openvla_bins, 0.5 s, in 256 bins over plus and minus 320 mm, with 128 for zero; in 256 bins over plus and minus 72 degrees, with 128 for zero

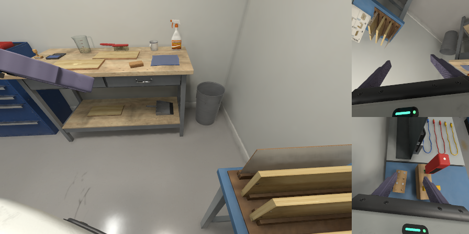R 712 607 -199, -14 98 12, -99 -14 -1, 84. L -187 -64 277, 78 18 60, -58 -14 80, 128. Base. Camera 501, 0 -74 -68

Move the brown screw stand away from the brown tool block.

137 157 144 150 137 120 166 128 128 128 128 128 128 255 128 128 128
